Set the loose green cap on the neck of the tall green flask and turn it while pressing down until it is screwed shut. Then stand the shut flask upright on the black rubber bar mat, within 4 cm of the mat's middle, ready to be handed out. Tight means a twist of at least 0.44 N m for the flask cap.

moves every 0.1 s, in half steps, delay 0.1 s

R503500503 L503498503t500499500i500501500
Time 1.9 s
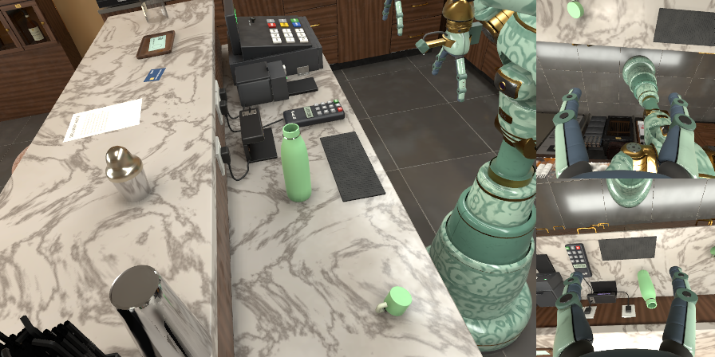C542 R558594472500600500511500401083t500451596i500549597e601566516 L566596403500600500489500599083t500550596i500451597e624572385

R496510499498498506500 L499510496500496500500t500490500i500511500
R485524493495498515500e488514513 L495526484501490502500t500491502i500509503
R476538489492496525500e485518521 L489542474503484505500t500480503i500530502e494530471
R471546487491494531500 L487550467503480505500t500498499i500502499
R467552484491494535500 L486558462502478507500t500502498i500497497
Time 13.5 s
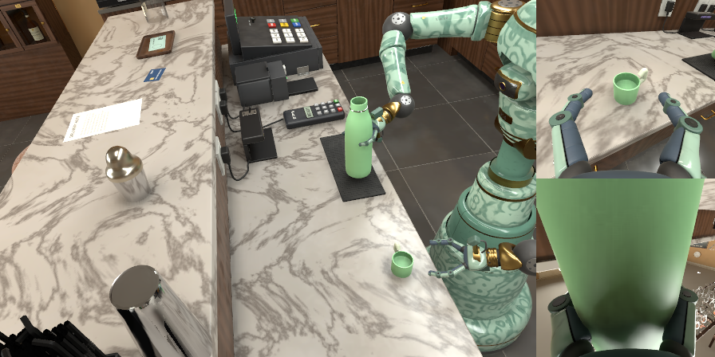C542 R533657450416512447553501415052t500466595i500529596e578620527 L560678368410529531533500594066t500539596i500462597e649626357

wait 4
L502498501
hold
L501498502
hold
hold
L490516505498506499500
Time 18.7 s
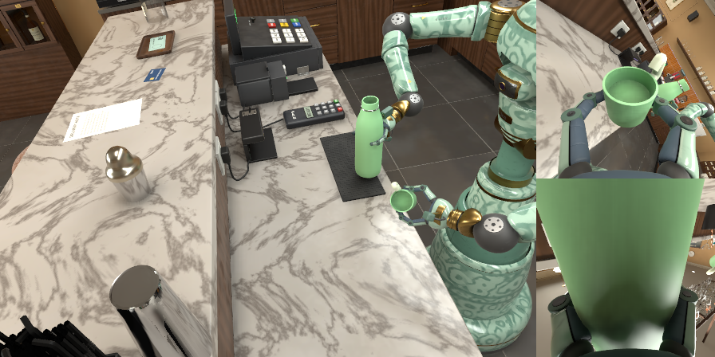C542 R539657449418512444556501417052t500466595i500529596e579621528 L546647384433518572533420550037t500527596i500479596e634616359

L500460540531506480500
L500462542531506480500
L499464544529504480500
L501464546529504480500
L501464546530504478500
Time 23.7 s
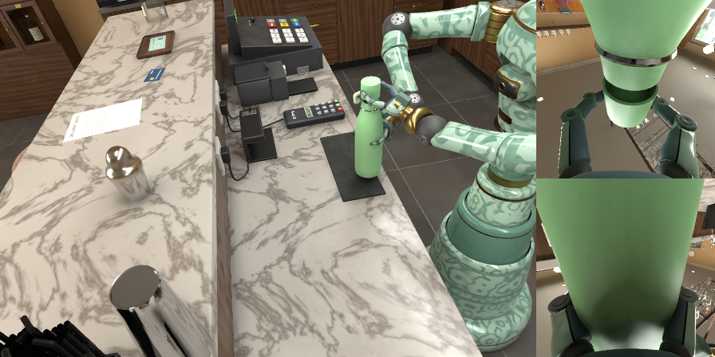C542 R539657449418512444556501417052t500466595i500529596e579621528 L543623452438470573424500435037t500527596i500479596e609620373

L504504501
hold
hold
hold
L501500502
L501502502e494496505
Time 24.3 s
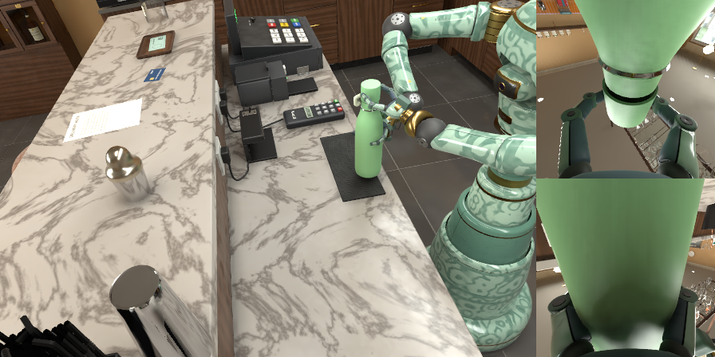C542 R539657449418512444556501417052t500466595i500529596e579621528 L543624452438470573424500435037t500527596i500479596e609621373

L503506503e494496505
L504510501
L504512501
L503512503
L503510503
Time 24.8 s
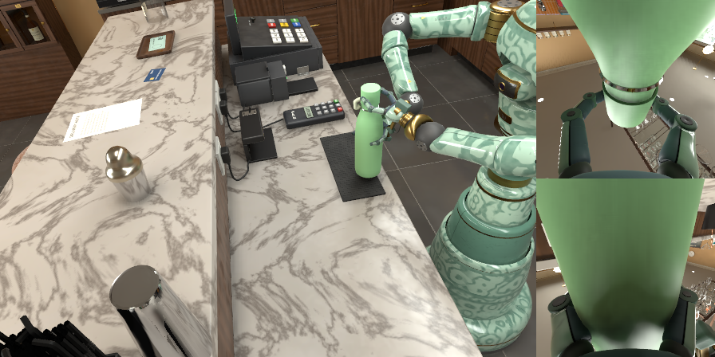C542 R539657449418512444556501417052t500466595i500529596e579621528 L543627452438470573424500435037t500527596i500479596e608621374

L504506501
L504502501
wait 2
Lt500480495i500527490
Lt500499500i500501500
Lt500502500i500498500
Lt500504500i500497500
Lt500510500i500488500
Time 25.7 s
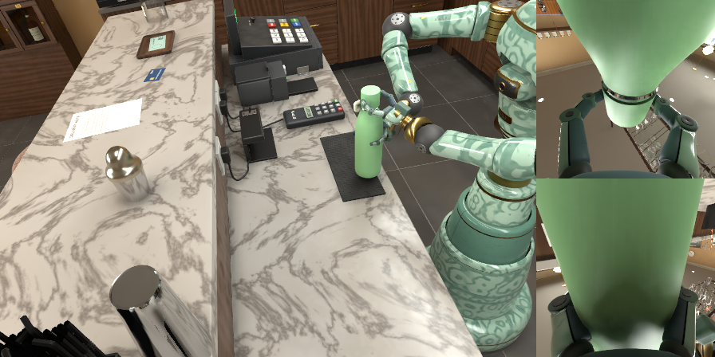C542 R539657449418512444556500417052t500466595i500529596e579621528 L544628452438470573424500435042t500529596i500476597e608622374

Lt500515500i500484500
Lt500508500i500487500
Lt500501500i500494500
hold
hold
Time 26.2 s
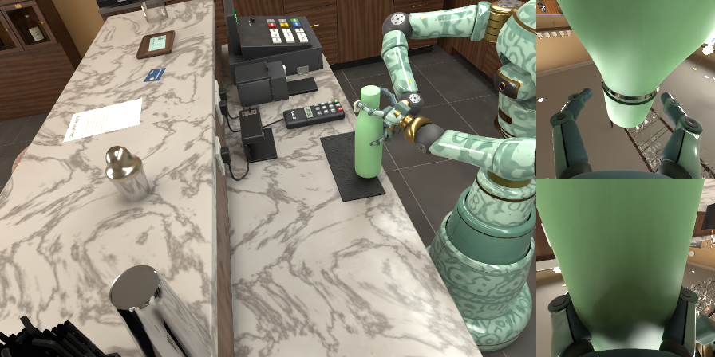C542 R539657449418512444556501417052t500466595i500529596e579621528 L543628452438470573424500435066t500539596i500461597e608622374

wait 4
L502496501495500496500
L502494501488500490500
L501492502480500483500
L499490502475500480500
L502490501473500477500
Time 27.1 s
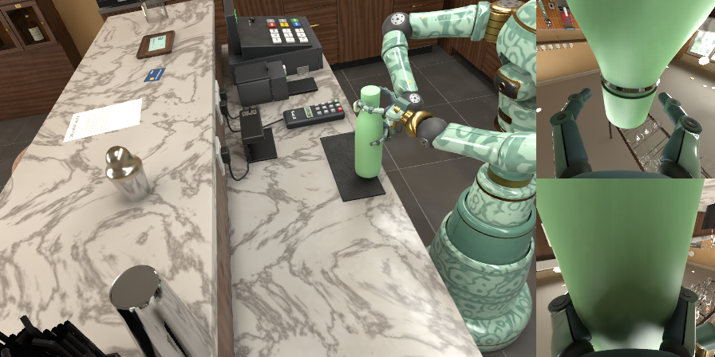C542 R539657449418512444556501417052t500466595i500529596e579621528 L543628452436484575424500435066t500539596i500461597e609619373

L504492501473500477500
L503492503472500477500
L501490504472500475500
L501490502472500475500
L501492502472500477500
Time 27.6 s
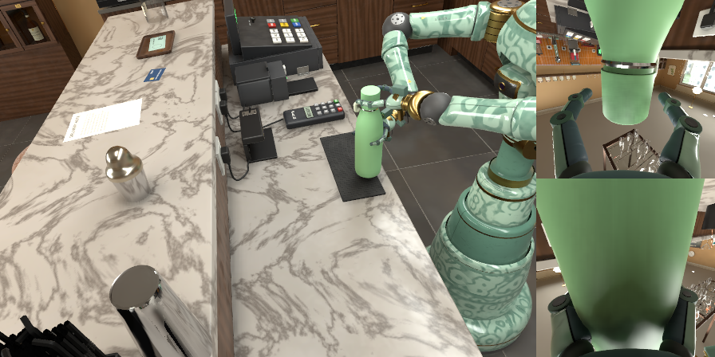C542 R539657449418512444556501417052t500466595i500529596e579621528 L543626452436518575424501435066t500539596i500461597e611602374

L501492502472500477500
L501492502472500477500
L501492502472500477500
L501494502472500477500
L502496501473500477500
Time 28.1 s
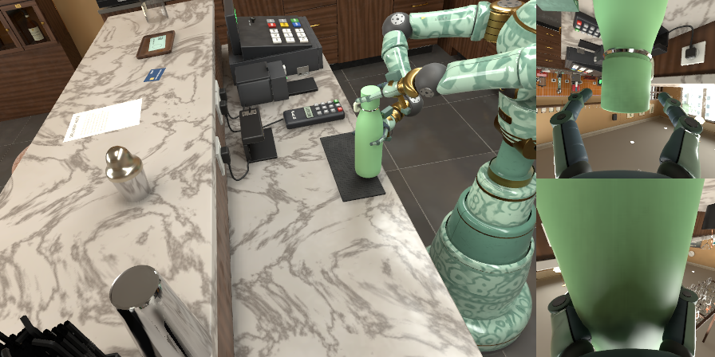C542 R539657449418512444556501417052t500466595i500529596e579621528 L542625452444550566424500435066t500539596i500461597e612583384

L502496501474500475500e491476535
L501496502472500475500
L501496502472500477500
L501498502472500477500e481494536
L501498502472500477500e476504530
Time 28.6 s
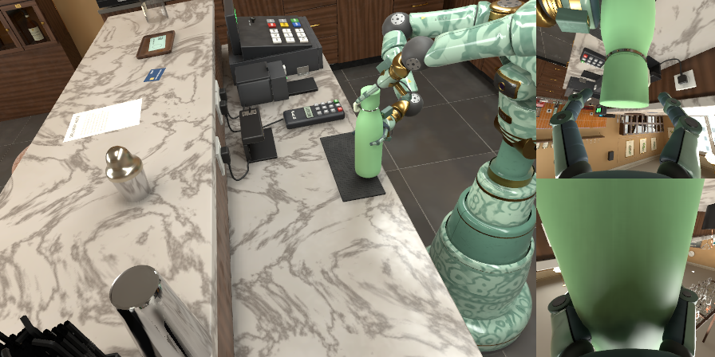C542 R539657449418512444556501417052t500466595i500529596e579621528 L542625452458576550424500435066t500539596i500461597e611574395

L501500502472500477500
L501500502472500477500e471510535
L503498503473500477500
L501500502473500477500e467518538
L501500502472500475500e464524541
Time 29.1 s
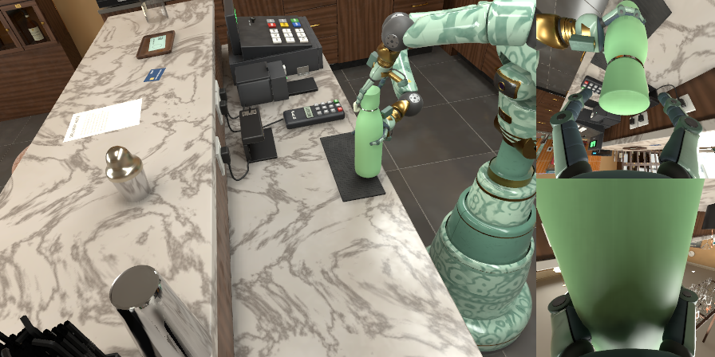C542 R539657449418512444556500417052t500466595i500529596e579621528 L542626452479595525424500435066t500539596i500461597e603576406

L502502501472500475500
L502502501472500477500
L503500503473500477500
L503500503481482482500e473528540
L504500501490452491500
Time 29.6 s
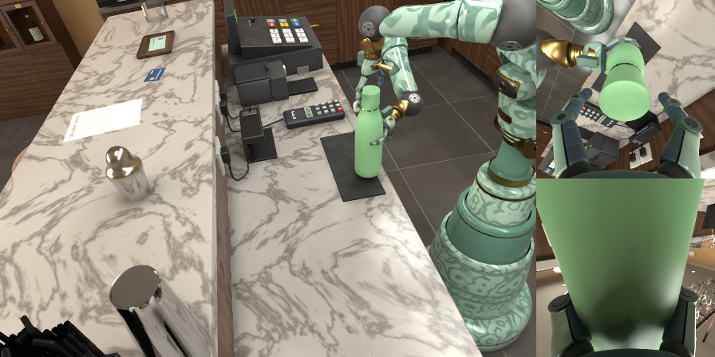C542 R539657450418512444556500417052t500466595i500529596e579621528 L542626452499600502425501434066t500539596i500461597e598579416

L503500497498422499500e493512504
L503498497499402502500
L505498497500394500500e495506503
L504498499500394500500
L502500499500406500500
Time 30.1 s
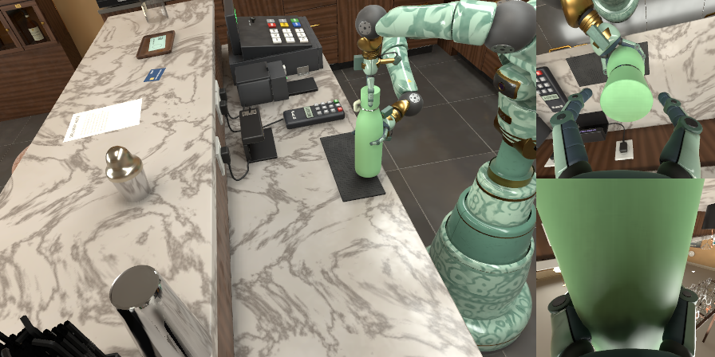C542 R539657450418512444556500417052t500466595i500529596e579621528 L542627452501600500505500400066t500539596i500461597e597581418

L502498501499426502500
L504498499499452502500
L504498499500480500500
hold
hold
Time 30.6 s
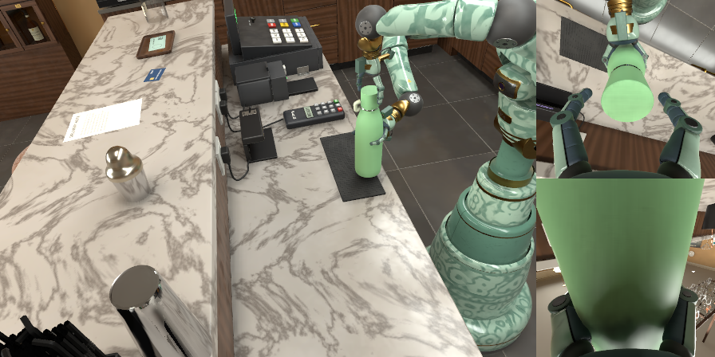C542 R539657450418512444556500417052t500466595i500529596e579621528 L542626452501600500542500409066t500539596i500461597e597580420

hold
hold
hold
L506500495
hold
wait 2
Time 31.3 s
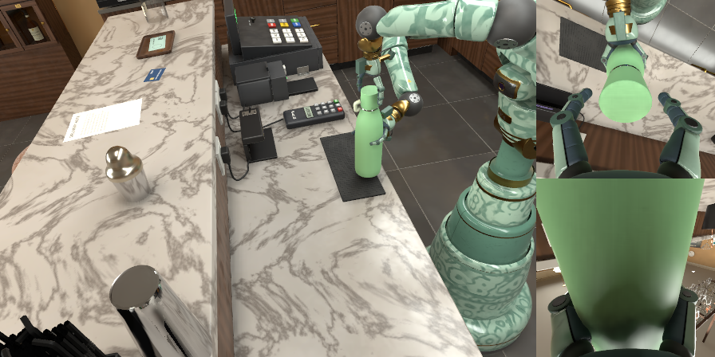C542 R539657449418512444556500417052t500466595i500529596e579621528 L542627452501600500542500409066t500539596i500461597e597579419

Lt500495500i500505500
L504500499t500489500i500511500
Lt500489500i500511500
Lt500492500i500511500
Lt500496500i500512500
Lt500497500i500505500
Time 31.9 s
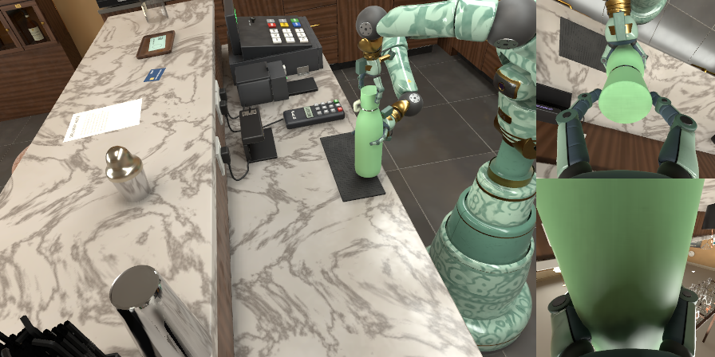C542 R539657449418512444556501417052t500466595i500529596e579621528 L543627452501600500542500409042t500527597i500474597e597579419

Lt500506500i500502499
Lt500490498i500522493
Lt500475493i500539480
L504500499500508500500t500466485i500544467
L504502499500522500500i500543469
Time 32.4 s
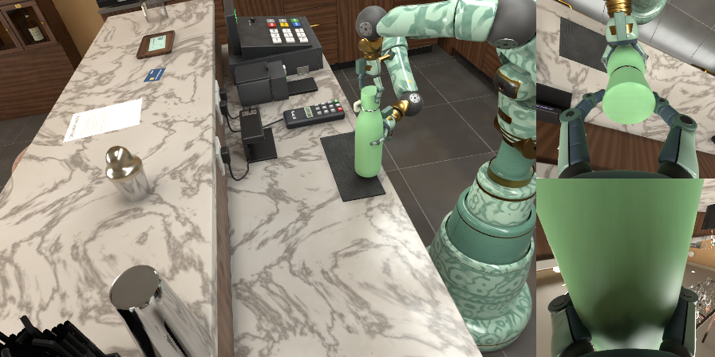C542 R539657449418512444556501417052t500466595i500530596e579621528 L543627452501600500540500408038t500527596i500478596e597580419

L504504499500546500500t500464482i500545465
L504502499500570500500
L504500499500590500500t500465483i500545464
L504500499500602500500
L504502499502608501500
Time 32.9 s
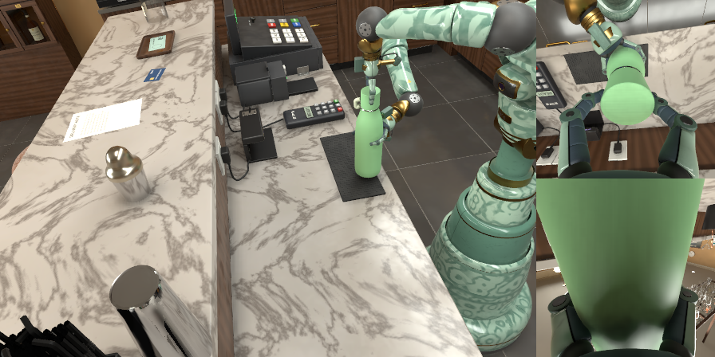C542 R539657449418512444556501417052t500466595i500530596e579621528 L543627452501600500483500401037t500526596i500477596e596582417

L505502497502610501500
L505502497500610500500
L504502499500610500500
L504502499500612500500
L504502499500612500500
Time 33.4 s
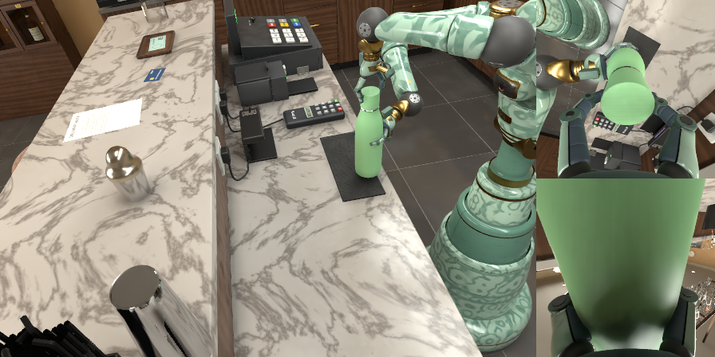C542 R539657449418512444556501417052t500466595i500530596e579621528 L543628452501600500404501473037t500526596i500477596e594586413

L504502499500610500500
L502502499500610500500
L503502497500610500500
L504502499500610500500
L504502499500610500500
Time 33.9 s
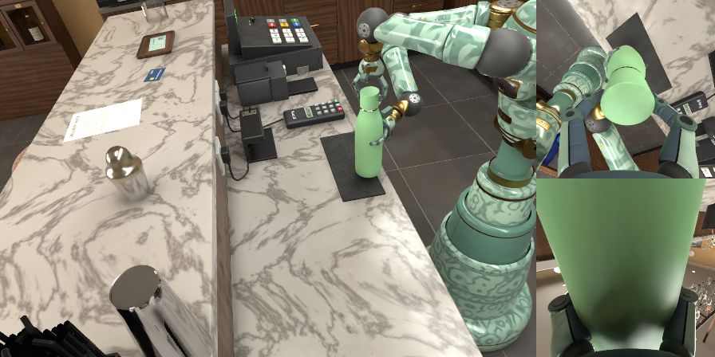C542 R539657449418512444556500417052t500466595i500530596e579621528 L543628451500600500427500568037t500526596i500477596e592590412

L504502499501610498500
L502502499501612498500
L502502499500612500500
L504502499500610500500
L504502499500608500500
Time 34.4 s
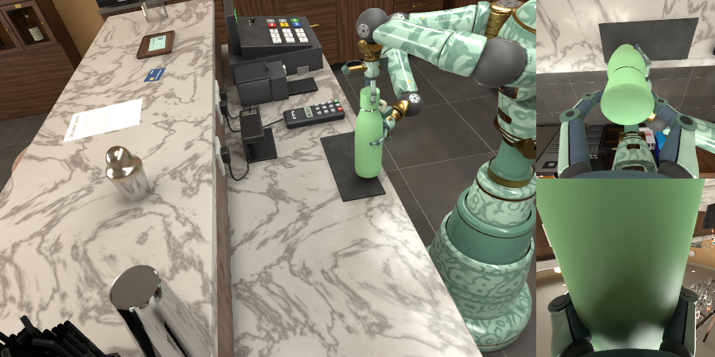C542 R539657449418512444556500417052t500466595i500530596e579621528 L543628451501600500510500599037t500526596i500478596e591593411

L502502499500600500500
L502502499500590500500
L502502499500578500500
L504502499500566500500
L504502501500556500500
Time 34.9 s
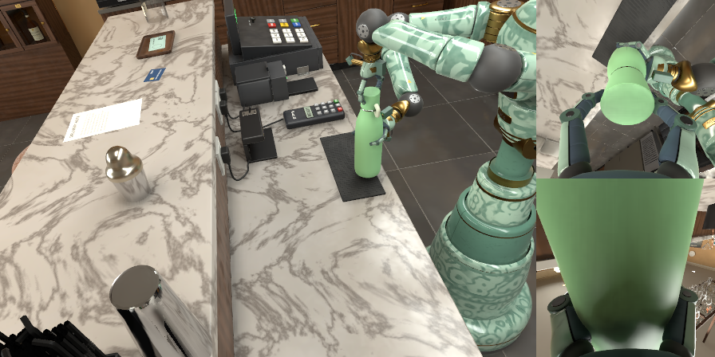C542 R539657449418512445556501417052t500466595i500529596e579621528 L543628451501600500580499559037t500526596i500478596e590596411

L504502501500548500500
L504502499500542500500
Rt500537489i500454476 L504502499500536500500
L504502499500526500500
L504502501500518500500
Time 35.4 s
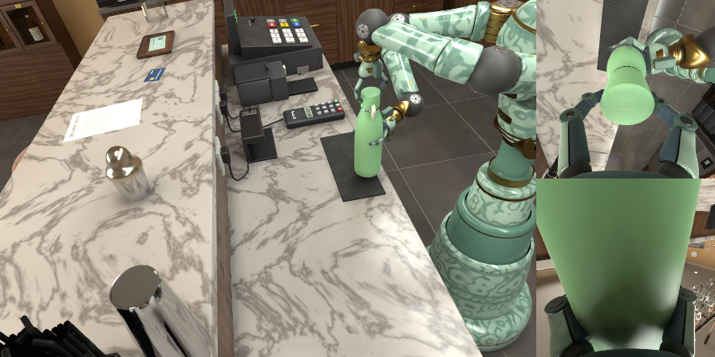C542 R539657450417512446554501416052t500465594i500528596e578621527 L543628451501600500597499526038t500526596i500477596e590597411

R502498501500500500500 L504498499500496500500
hold
hold
hold
hold
Lt500477493i500534484
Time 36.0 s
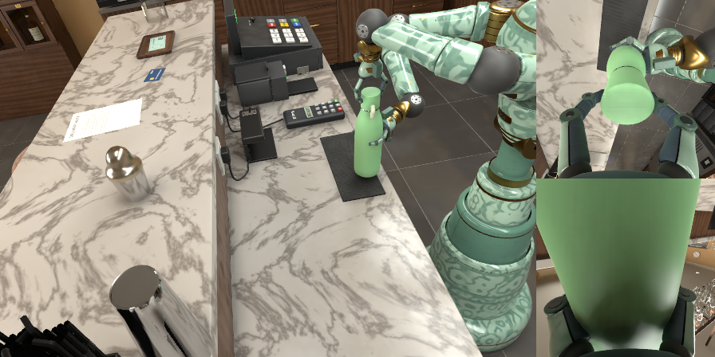C542 R539657450416512447553502415052t500465594i500528596e578621527 L543628451501600500596499529037t500526596i500477596e590597411

R504496499 Lt500496499i500507499
Lt500502500i500499500
Lt500503500i500497500
Lt500507500i500492500
Lt500511500i500487500
